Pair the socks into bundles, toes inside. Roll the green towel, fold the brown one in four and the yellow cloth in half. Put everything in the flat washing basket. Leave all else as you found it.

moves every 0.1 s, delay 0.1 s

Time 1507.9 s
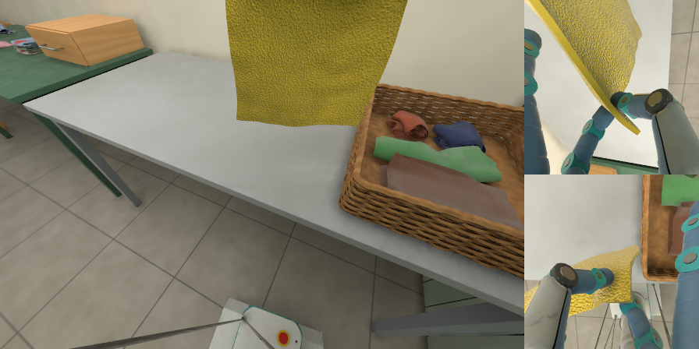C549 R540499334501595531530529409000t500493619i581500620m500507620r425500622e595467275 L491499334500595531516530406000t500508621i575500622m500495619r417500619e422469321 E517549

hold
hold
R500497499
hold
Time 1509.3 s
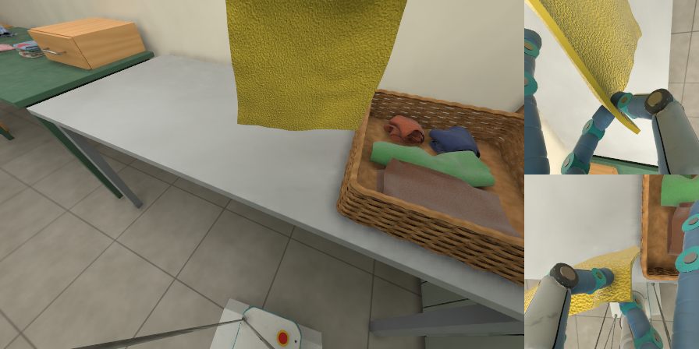C549 R540500334501595531530529409000t500493619i581500620m500507620r425500622e595468275 L491500334500595531516531406000t500508621i575500622m500495619r417500619e422472321 E517549

L503500503 B533498451
R503500501 B542497441
B548495437
L501499500 B551493438
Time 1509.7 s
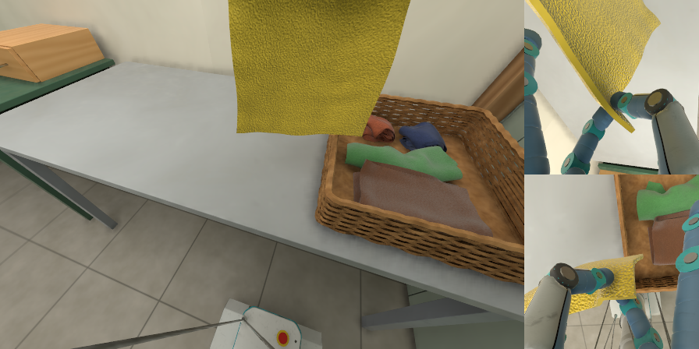C549 R541500334501595531530529409000t500493619i581500620m500507620r425500622e598468274 L491500334500595531516531406000t500508621i575500622m500495619r417500619e427472326 E517549

B551491444
B549489454
B544488464
L498498498 B536486476
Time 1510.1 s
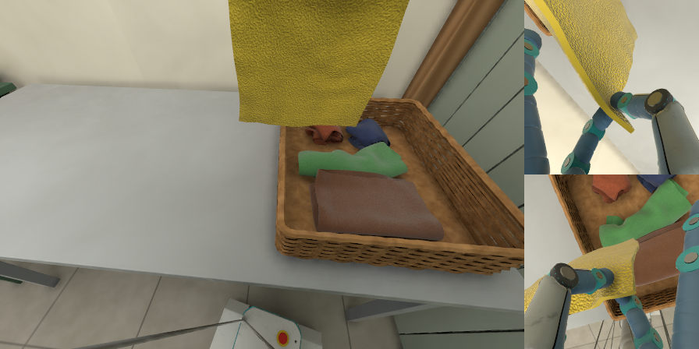C549 R541500334500595530530529409000t500493619i582500620m500507620r425500622e597468274 L491500334500595531516530406000t500508621i575500622m500496619r417500619e425472324 E517549

B526485489
R498497497 L497497496 B516483504
R497497496
hold
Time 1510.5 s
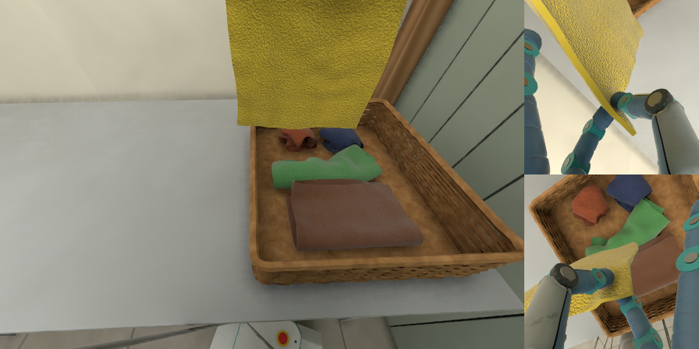C549 R540500334500595530530529409000t500493619i582500620m500507620r425500622e595468274 L491500334500595531516530406000t500508621i575500622m500496619r417500619e422472320 E517549

L499498498
hold
hold
hold
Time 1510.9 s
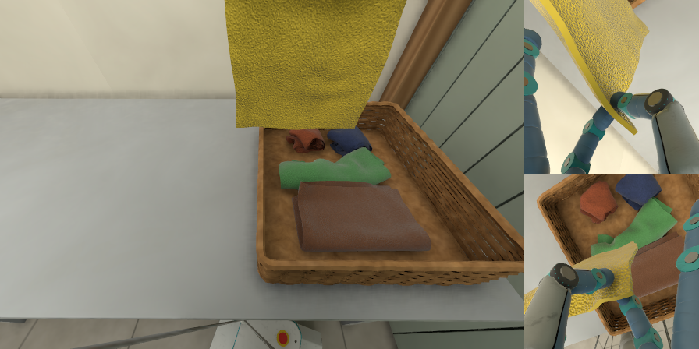C549 R540500334500595531530529409000t500493619i582500620m500507620r425500622e595468274 L491500334500595531516530406000t500508621i575500622m500496619r417500619e422472321 E517549

hold
L499498497
hold
hold
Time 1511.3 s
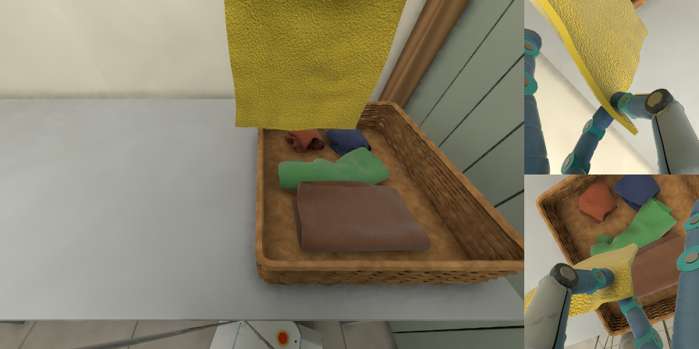C549 R540500334501595531530529409000t500493619i582500619m500507620r425500622e595468274 L491500334500595531516531406000t500508621i575500622m500496619r417500619e422472321 E517549

B500500500
E494501
E473503
R498498499 L499498499 E444507
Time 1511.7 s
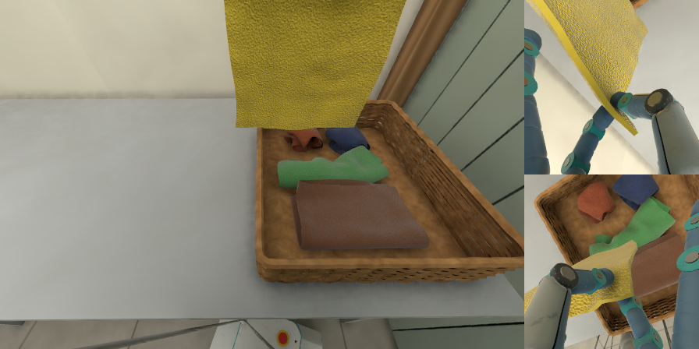C549 R540500334500595531531529409000t500493619i582500619m500507620r425500622e595468275 L490500334500595531517530406000t500508621i575500622m500496619r417500619e422472321 E517549

E418509
R499499501 L499499500 E410510
L499498497 E425508
R500498497
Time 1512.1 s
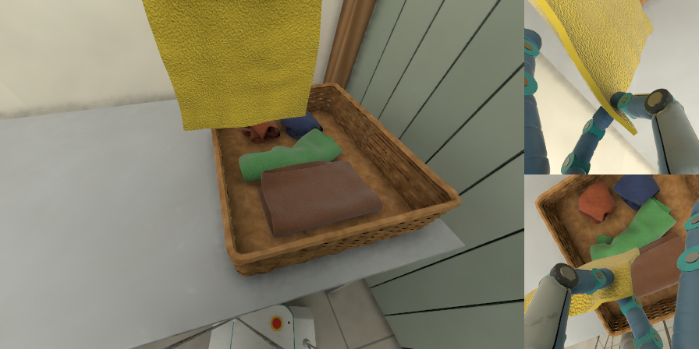C551 R509499342492595529555529422000t500493619i582500619m500507620r425500622e578468300 L461499328491595530543530415000t500508621i575500622m500496619r417500619e400471295 E500551

hold
L501499500
hold
R501498498 L501498499
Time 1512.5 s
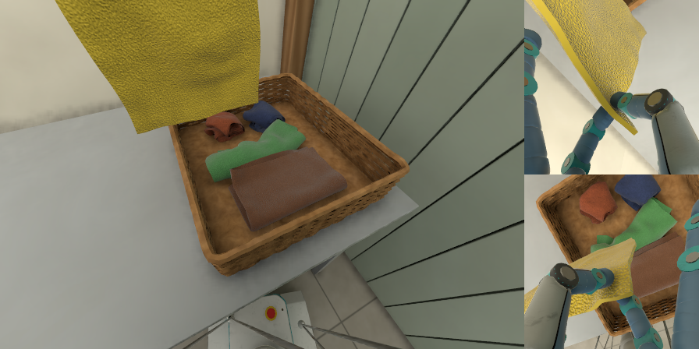C552 R491499342487595528567529431000t500493619i582500619m500507620r425500622e567467312 L447499321487595528555530423000t500508621i575500622m500496619r417500619e391471279 E492551

R502498498 L501498499
hold
hold
hold
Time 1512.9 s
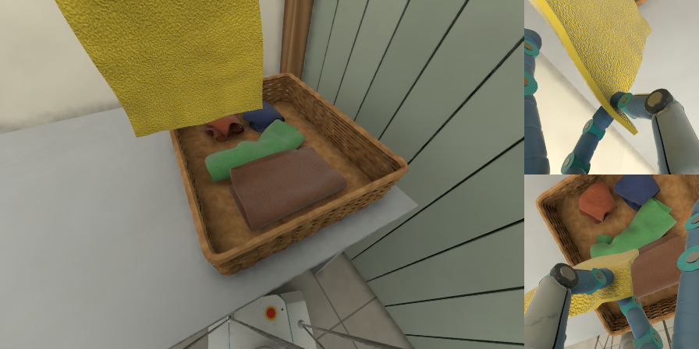C552 R492499342487595528567529432000t500493619i582500619m500507620r425500622e567467312 L447499321487595528556530423000t500508621i575500622m500496619r417500619e391471279 E491552

hold
hold
hold
hold
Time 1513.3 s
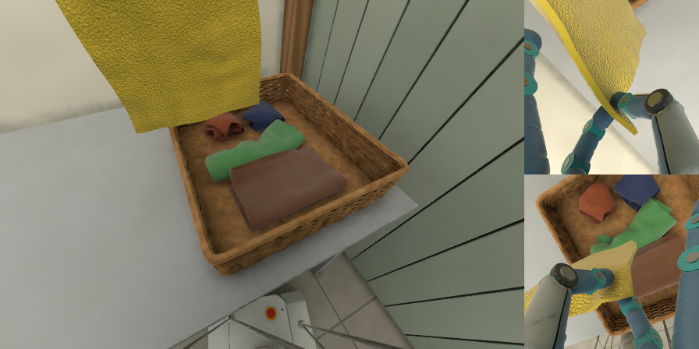C552 R492499342487595528567529432000t500493619i583500619m500507620r425500622e567467312 L447499321487595528556530423000t500508621i575500622m500496619r417500619e391471279 E491551

hold
hold
hold
hold
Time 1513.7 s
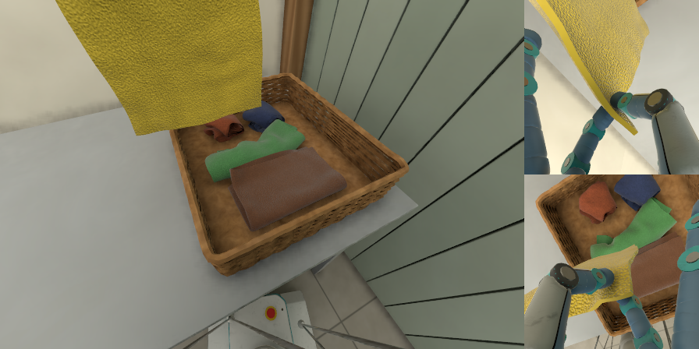C552 R492499342487595528567529432000t500493619i583500619m500507620r425500622e567467312 L447499321487595528556530423000t500508621i575500622m500496619r417500619e391471279 E491551

hold
hold
hold
hold
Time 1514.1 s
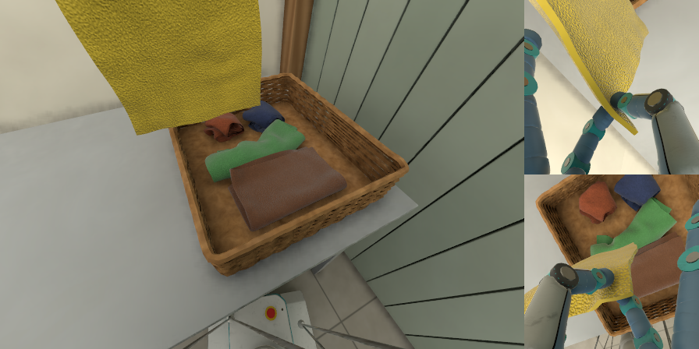C552 R492499342487595528567529432000t500493619i583500619m500507620r425500622e567467312 L447499321487595528556530423000t500508621i575500622m500496619r417500619e391471279 E491551

hold
hold
hold
hold
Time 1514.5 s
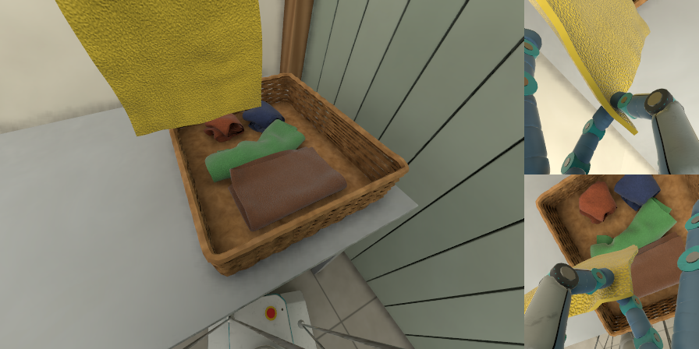C552 R492499342487595528567529432000t500493619i583500619m500507620r425500622e567467312 L447499321487595528556530423000t500508621i575500622m500496619r417500619e391471279 E491551

hold
hold
hold
hold
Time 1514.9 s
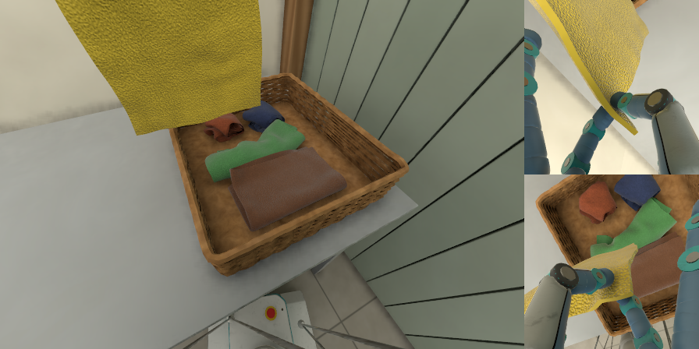C552 R492499342487595528567529432000t500493619i583500619m500507620r425500622e567467312 L447499321487595528556530423000t500508621i575500622m500496619r417500619e391471279 E491551

hold
R510499501499500500500 L510499501499500500500e508494505
R520499504498500499500 L520499503499499499500e514487509
R525500505498500499500 L525499505499498499500e516483510
R524501504498499499500 L524501504498498499500e516486509
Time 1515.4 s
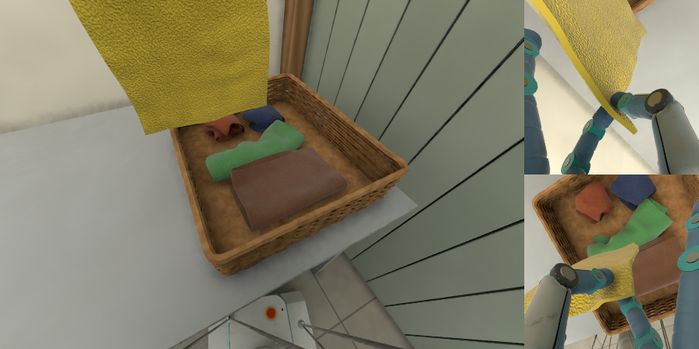C552 R497499344488596526567527431000t500493619i583500619m500507620r425500622e572468312 L453499322487596527557529423000t500508621i575500622m500496619r417500619e396467282 E491551

R521501504498499499500 L521501503498499498500e516486508
R520501503498500499500 L520502502498499498500e514486507
R520503502498500499500e509501500 L520502502498499499500e515486506
R520503502498499499500 L520503502498498499500e516489506
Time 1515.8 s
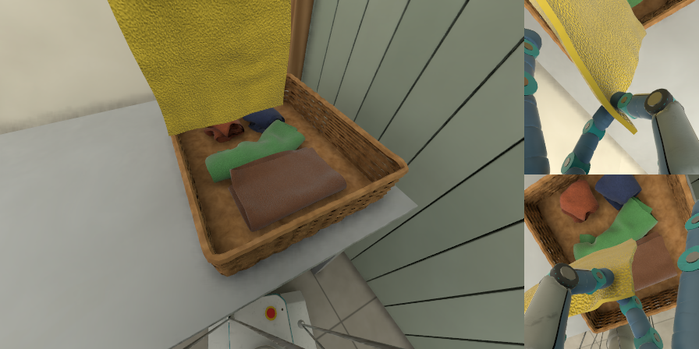C552 R505501346489597523568525431000t500493619i583500619m500507620r425500622e578469312 L461501324488597523559526423000t500508621i575500622m500496619r417500619e401462285 E491552

R518503501498499499500 L517503501e514495505
R516503501498500499500 L516503500499499498500e512498504
R515504500498500499500 L515505499498499498500e512502504
R516505499498500499500 L516506499498500498500
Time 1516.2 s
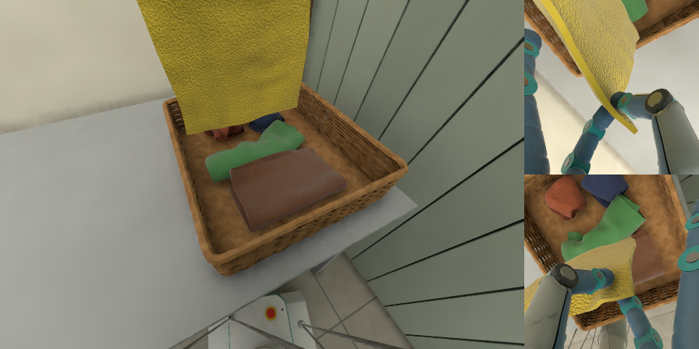C552 R514503347490598520569521431000t500493619i583500619m500507620r425500622e585470311 L469503325490597520561522424000t500508621i575500622m500496619r417500619e409459288 E491551

R516507498498500499500 L516507499498500499500
R516509498498500499500 L515508498498500499500
R514510498498500499500 L514510498498500499500
R513511497498500499500 L513511498
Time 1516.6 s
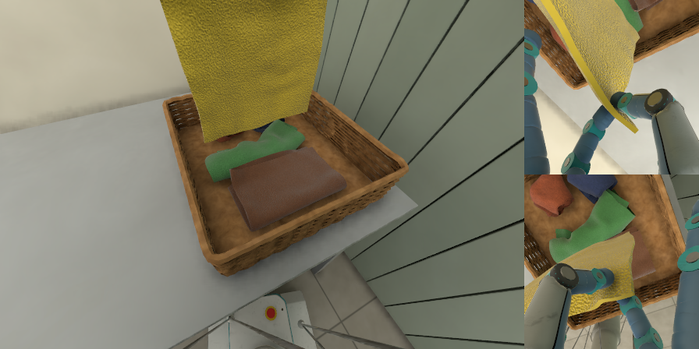C552 R520506347492598517569518430000t500493619i583500619m500507620r425500622e589472310 L475506324491598517561519423000t500508621i575500622m500496619r417500619e413461289 E491551

R512511497498500499500 L512511497498500499500
R511511497498500499500 L511511497
R509511497498500499500 L509511497498500499500
R508510496498500499500 L507510496498500499500
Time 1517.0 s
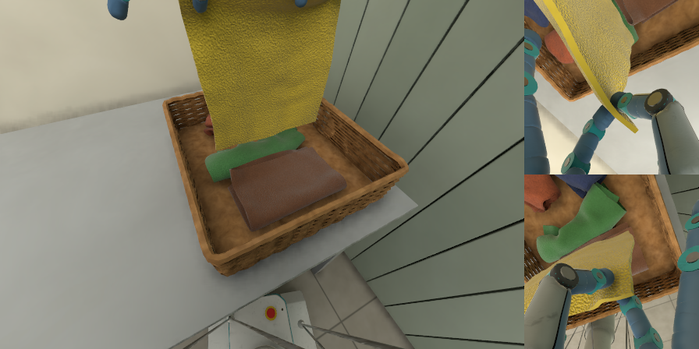C552 R525512346493599514570515430000t500493619i583500619m500507620r425500622e594475308 L481512324493599514562516423000t500508621i575500622m500496619r417500619e418465290 E491551

R506510496498500499500 L505510496498500499500
R504509496 L504510497499500499500
R503509497499501499500 L503510497
R503510497 L503510497499500499500
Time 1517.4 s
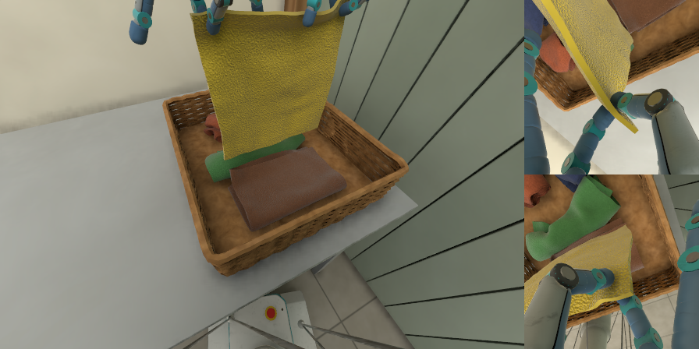C552 R528516345494599512570513430000t500493619i583500619m500507620r425500622e595477307 L483516323494599512562513423000t500508621i575500622m500496619r417500619e419468290 E491551

R502510497499500499500 L503509497
R502510497 L502509497499500499500
R502509498498500500500 L502509497
R502509497 L502509497498500500500
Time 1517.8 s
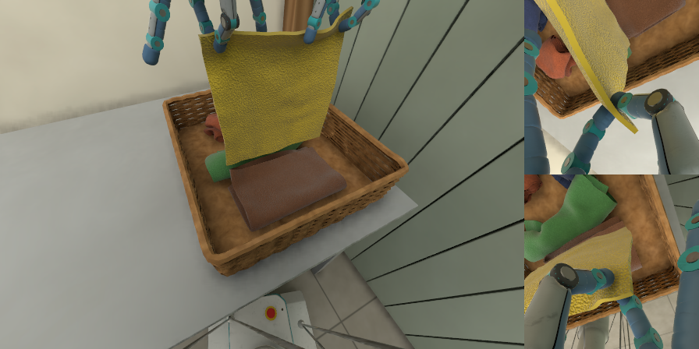C552 R529521344496599510570511429000t500493619i583500619m500507620r425500622e596479306 L484521322495599510562511422000t500508621i575500622m500496619r417500619e420471290 E491551

R502508496499500499500 L502508496
R503507496499500499500 L502508495499501499500
R502507495 L503507495
R503507494 L503507494
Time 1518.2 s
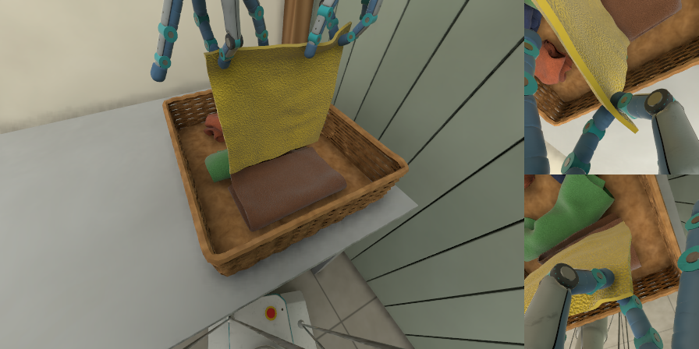C552 R530525343496600508570508429000t500494619i583500619m500507620r425500622e596481306 L485526321496600508562509422000t500508621i575500622m500496619r417500619e420474290 E491551

R504506493 L504506493499500500500
R504505492499500500500 L504506492
R503505491 L503505491
R504506491 L503505491
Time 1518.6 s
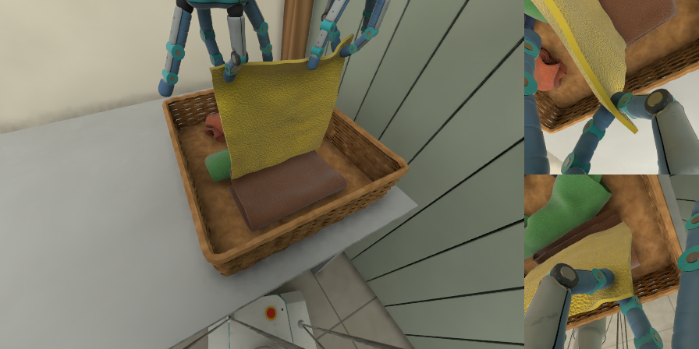C552 R531529340496600507570508429000t500494619i583500619m500507620r425500622e598483305 L487529318496600507562508422000t500508621i575500622m500496619r417500619e421476289 E491551

R505506491500500499500 L504505491
R504505491499500499500 L505506491499500499500
R504506491m500473477 L504506491
R504506491 L503507491
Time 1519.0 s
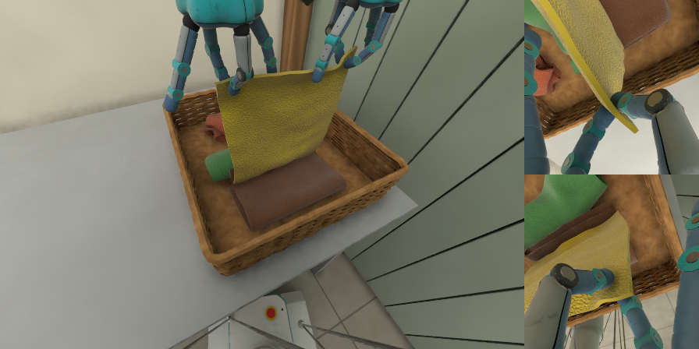C552 R533532336497600506570506429000t500494619i583500619m500507620r425500622e601485303 L489532314497600506562506422000t500508621i575500622m500496619r417500619e421479289 E491551

R504506491 L504507491
R504506491 L505507491
R504507491 L505507491499500500500
R504507491499500500500 L504507491
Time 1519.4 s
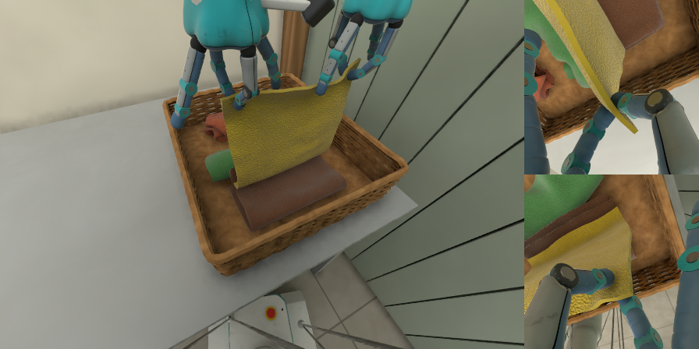C552 R535536333497600506570506429000t500494619i583500619m500507620r425500622e603487301 L490536311497600506562506422000t500508621i575500622m500496619r417500619e422481288 E491551

R504507491 L504507491e502502500
R504508491 L504507491
R504508491 L504507491
R504507491500500499500 L504507491
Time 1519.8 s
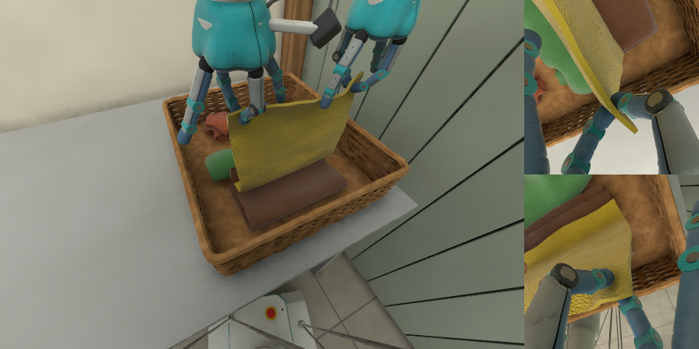C552 R536539329497600505570506429000t500494619i583500619m500507620r425500622e606489299 L492539307497600505562506422000t500508621i575500622m500496619r417500619e423483288 E491552

R504507491 L504508491499500499500
R504507491499500500500 L504508491
R504507492 L504507492
R504508492 L504507492
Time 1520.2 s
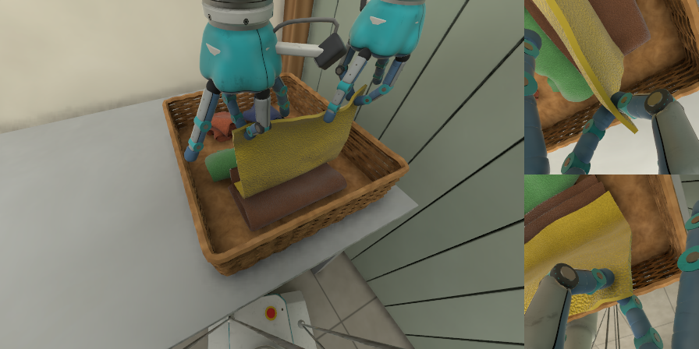C552 R538543326498600504570505429000t500494619i583500619m500507620r425500622e608490298 L494543304498600504562504422000t500508621i575500622m500496619r417500619e424485288 E491551

R504508492 L503508492
R504507492500500499500 L503508491
R504507491 L504507491
R504508491499500500500 L504507492499500500500
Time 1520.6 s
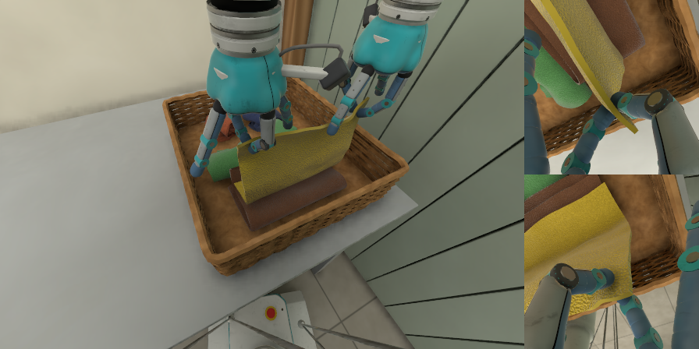C552 R540546323498600504570504429000t500494619i583500619m500507620r425500622e609492296 L495547301498600504562504422000t500508621i575500622m500496619r417500619e425488287 E491551

R504508492 L504508492
R504507493 L504507493
R502504495 L502504495
hold
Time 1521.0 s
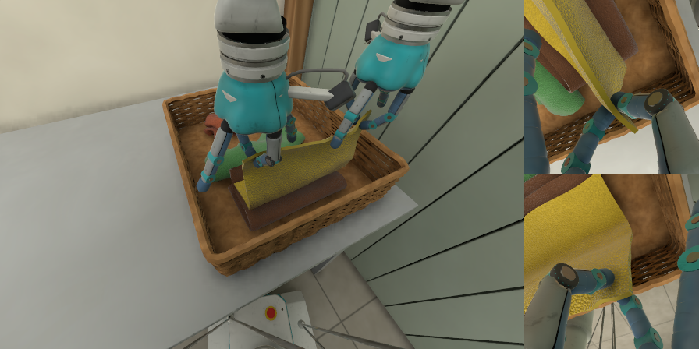C552 R541551320498600503570503429000t500494619i583500619m500507620r425500622e611494294 L497551298498600503562504422000t500508621i575500622m500496619r417500619e427490286 E491551

hold
hold
hold
hold
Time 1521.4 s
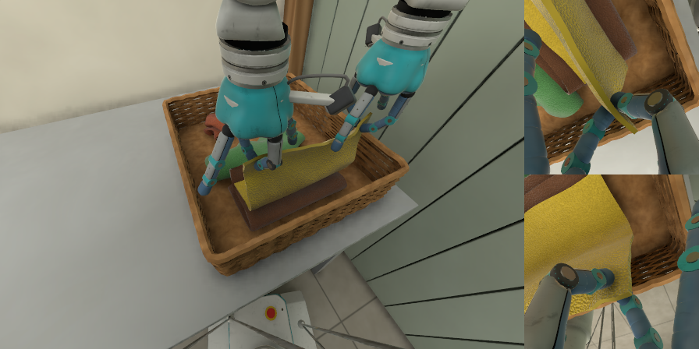C552 R541551320498600503570504429000t500494619i583500619m500507620r425500622e611494294 L497551298498600503562504422000t500508621i575500622m500496619r417500619e427491286 E491551

hold
R501503498499500499500 L501503498499500499500
R502508496498500499500 L502508496498500499500
R502510497498500499500 L502510496498500499500
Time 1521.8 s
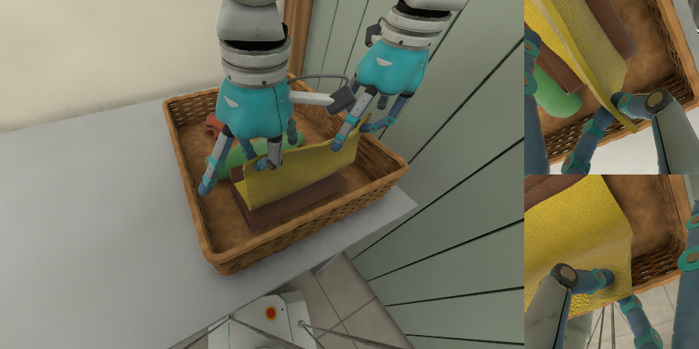C552 R541551319499600503570503429000t500494619i583500619m500507620r425500622e611494294 L497552298499600503562503422000t500508621i575500622m500496619r417500619e427491286 E491551

R502510499498500499500 L501510498498500499500
R500510501498500498500 L500510501498500499500
R498509503497500498500 L498509504497500498500
R497508506497499499500 L497508507497500498500
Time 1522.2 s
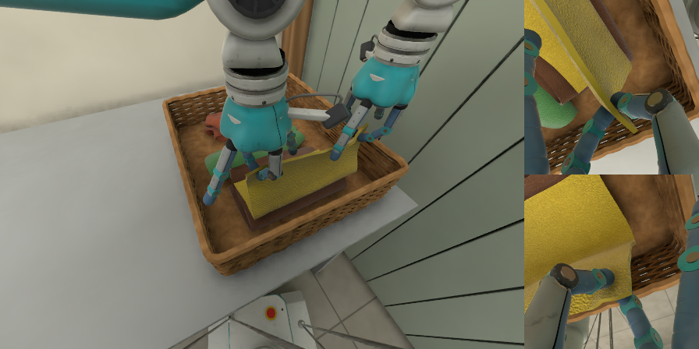C552 R542557319501600499570498429000t500494619i583500619m500507620r425500622e608496294 L498557297500600499562499422000t500508621i575500622m500496619r417500619e427495285 E491551

R496508508497499499500 L495508509497500498500
R495509509497499498500 L495509509497500499500
R495508508497499498500 L495509509497500499500
R496508508498500499500 L496508508498500498500
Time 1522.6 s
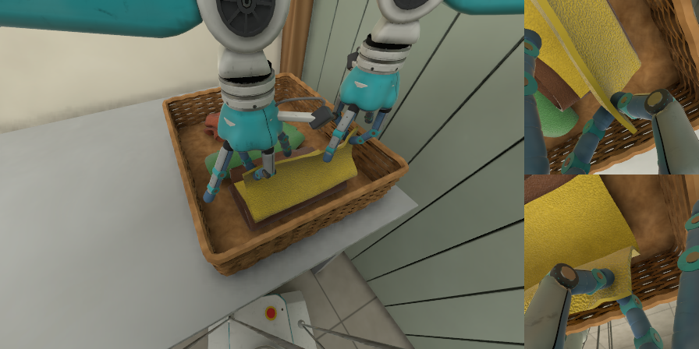C552 R540561322503600494571494430000t500494619i583500619m500507620r425500622e605498296 L496561301503600494562494422000t500508621i575500622m500496619r417500619e426496284 E491551

R497508507498500499500 L496508507498499499500
R496508506498499499500 L496508506498499499500
R497508507498499499500 L497508506498499499500
R497509507498500499500 L496509506498499499500
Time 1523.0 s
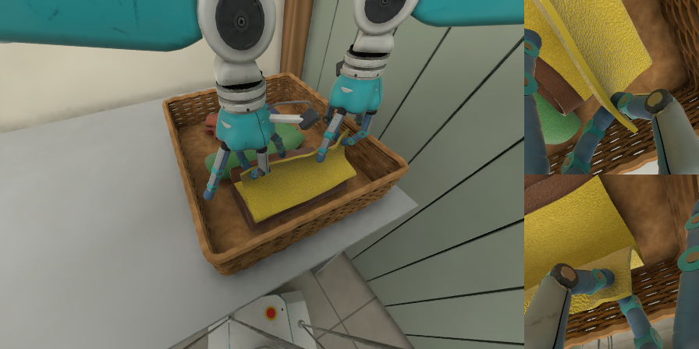C552 R538565326505599490572490431000t500494619i583500619m500507620r425500622e598500298 L494565304505599490563489423000t500508621i575500622m500496619r417500619e426499283 E491551

R497508506498500499500 L497509506497499499500
R497508505498499499500 L497508505497499499500
R497508504498499499500 L498508504498499499500
R498509503 L498509503499499499500
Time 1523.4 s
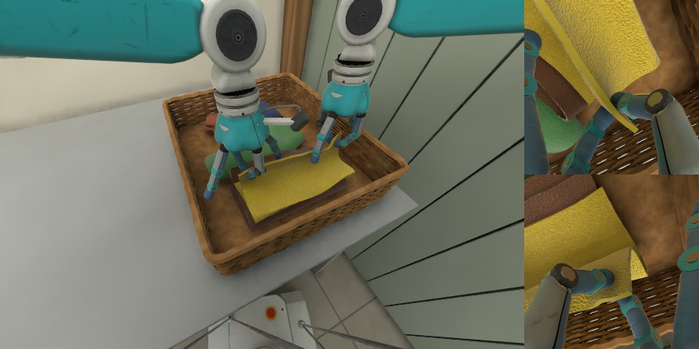C552 R537570329507599487572486432000t500494619i583500619m500507620r425500622e594501299 L493570307507599486564485425000t500508621i575500622m500496619r417500619e427501282 E491551

R498509503499500499500 L498509503
R499510503 L498509503499499500500
R499509503499500500500 L498509503
R499510502499500500500 L498509502499500500500
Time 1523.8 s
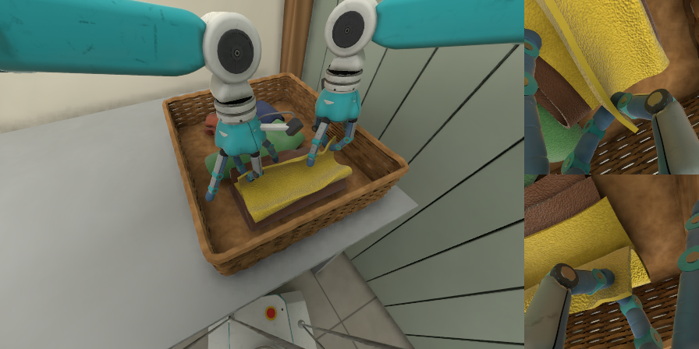C552 R536574331508599485572484432000t500494619i583500619m500507620r425500622e590503299 L492574309507599485565484426000t500508621i575500622m500496619r417500619e428503281 E491551

R499510501499500499500 L499510501499500499500e504502499
R499510501 L499510501499499499500
R499508501 L498509501
R500505500 L499505500
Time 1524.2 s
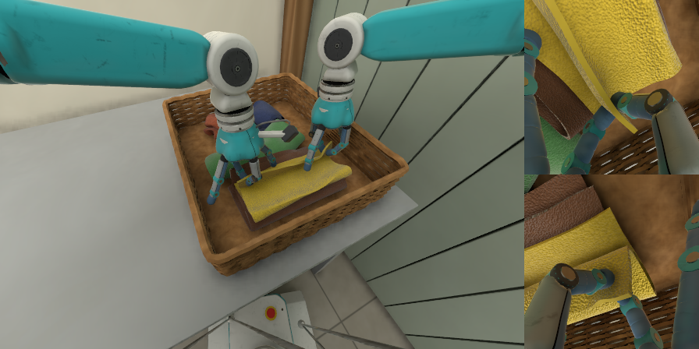C552 R536579332509598484572483433000t500494619i583500619m500507620r425500622e587505299 L491579310509598483565482426000t500508621i575500622m500496619r417500619e430504280 E491551

R500501499499500500500
hold
hold
hold
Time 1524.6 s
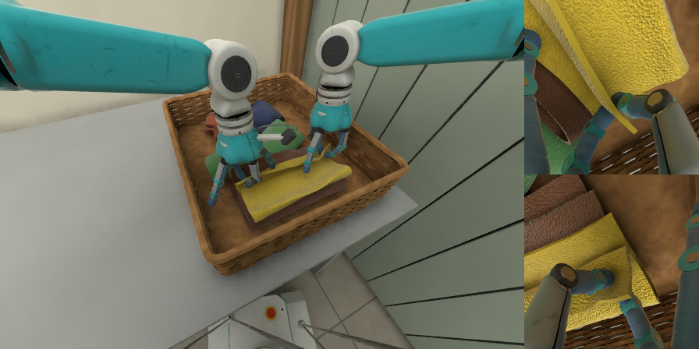C552 R536580332508598483572482433000t500494619i583500619m500507620r425500622e586505299 L491580310509598483565482426000t500508621i575500622m500496619r417500619e430504280 E491551

R501493498501500500500 L501493497
R502487496502500501500 L502488495501501501500
R503484494503500501500 L503485494502501501500
R504485493502501501500 L504485493502500501500
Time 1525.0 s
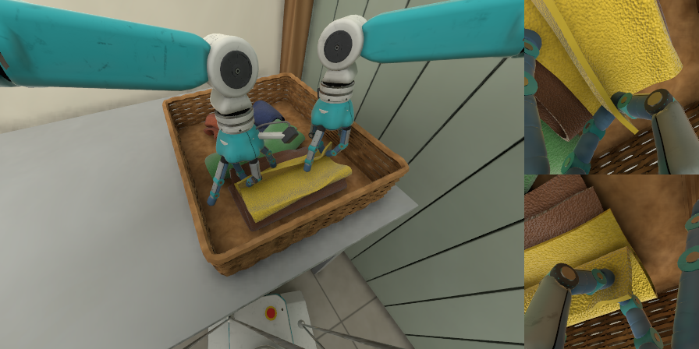C552 R536577331508599485572484433000t500494619i583500619m500507620r425500622e590504299 L492577309508598484565483426000t500508621i575500622m500496619r417500619e429503281 E491551

R504485492502501501500 L504484493502500501500
R504484491502500501500 L504484492502501501500
R505483490503500501500 L505483491503501501500
R505482489503501502500 L506482489504501502500
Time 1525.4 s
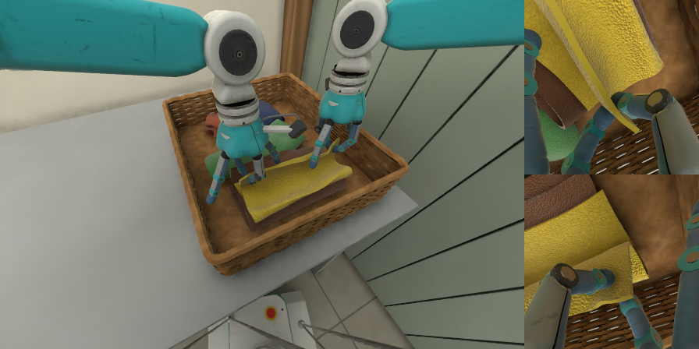C552 R537572328506599488572487432000t500494619i583500619m500507620r425500622e595502298 L493572306506599487565486425000t500508621i575500622m500496619r417500619e427501282 E491551

R506482488504501502500 L506482487504502502500
R506482487504501502500 L506482487504502502500
R506483487504501502500 L506483487504501502500
R506484488504500502500 L506484487504501502500
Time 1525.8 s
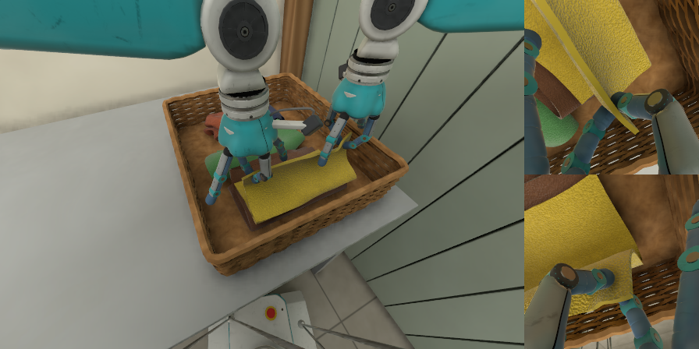C552 R540564323503600494571494430000t500494619i583500619m500507620r425500622e605499295 L496564301503600494563493423000t500508621i575500622m500496619r417500619e426497283 E491551

R506486488503500501500 L506486488503501502500
R505488488502501501500 L506488488502501501500e503492503
R504490490502502501500 L505490490502500501500
R503493492502501501500 L503493492502500501500
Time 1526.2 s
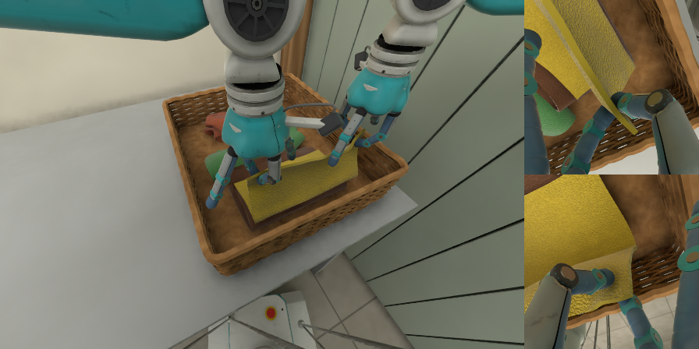C552 R543559318501600499571498429000t500494619i583500619m500507620r425500622e610497293 L498559296501600498562498422000t500508621i575500622m500496619r417500619e428495285 E491551

R502497495 L502497495
R501500498 L501500498
R500502500 L500502499
R500504500 L500504500
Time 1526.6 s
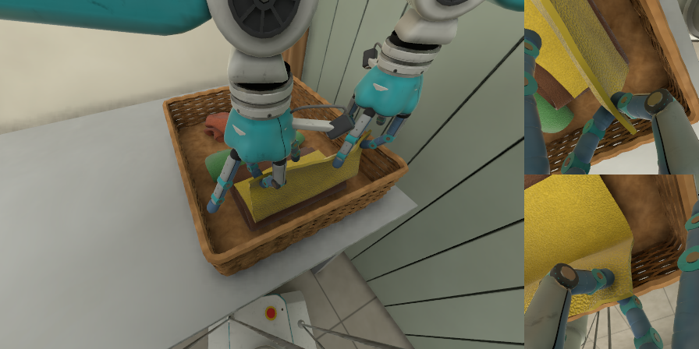C552 R543558317500600500570500429000t500494619i583500619m500507620r425500622e611497292 L499558295500600499562500422000t500508621i575500622m500496619r417500619e428495285 E491551

R499505501499500499500 L499505501499500499500
R498507503498500499500 L498506503498500499500
R496508506497500499500 L496508507497500499500
R495508508497499499500 L496509509497500498500
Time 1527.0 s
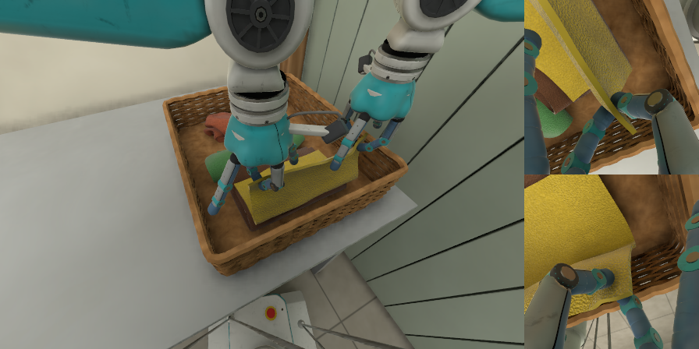C552 R543561318501600498570498429000t500494619i583500619m500507620r425500622e610498293 L498561296501600498562498422000t500508621i575500622m500496619r417500619e428496284 E491551

R496508509497499498500 L495509509497500498500
R495509509497499498500 L495509508497500499500
R496509508497499499500 L496509508498500499500
R496509507498500499500 L496509508498499499500
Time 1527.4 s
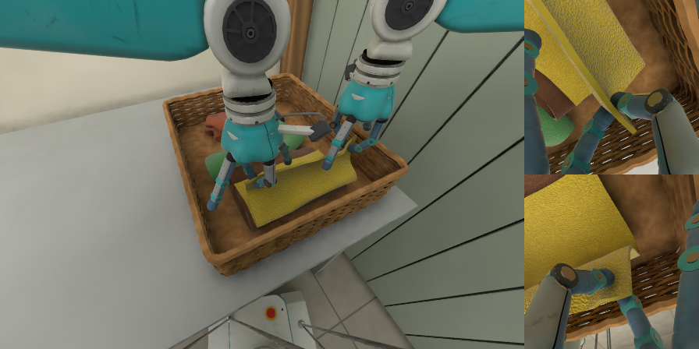C552 R540566322504600493571492430000t500494619i583500619m500507620r425500622e603500296 L496566300503600493562492422000t500508621i575500622m500496619r417500619e427499283 E491551

R496508507498500499500 L496508507498499499500
R497508507498499499500 L496508506498499499500
R497508507498499499500 L497508506498499499500
R497508506498500499500 L497508506498499499500
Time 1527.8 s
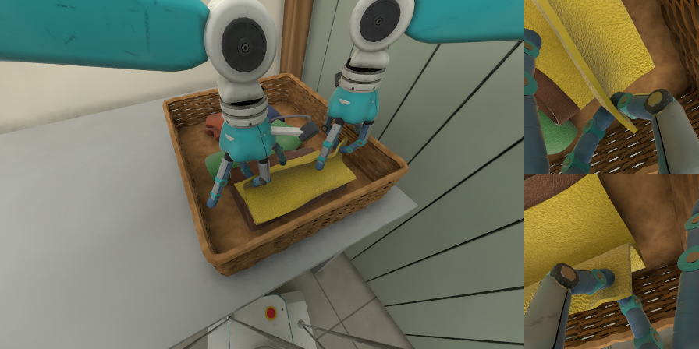C552 R539570325505599489572489431000t500494619i583500619m500507620r425500622e598501297 L495570303505599489563489423000t500508621i575500622m500496619r417500619e427501282 E491551

R497508505498500499500 L496508506498499499500
R497508505498499499500 L496508506498498499500
R497507505 L497507505498499499500
R497507505499500499500 L497507504
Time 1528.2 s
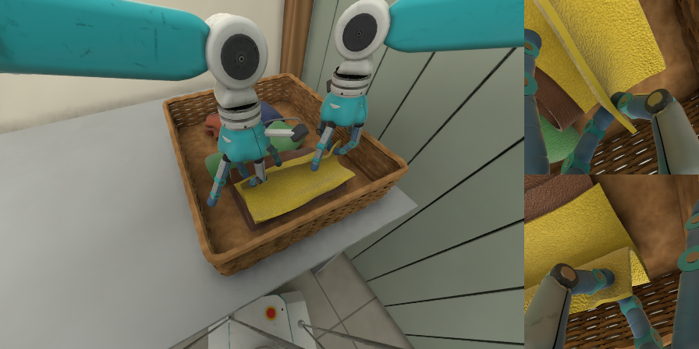C552 R538574328507599486572486432000t500494619i583500619m500507620r425500622e594503298 L493574306507599487564486425000t500508621i575500622m500496619r417500619e428502281 E491551

R497507505 L497507504499499500500
R498506504499500500500 L497507504499499500500
R498506504499500500500 L498506504499499499500
R498507504 L498506504
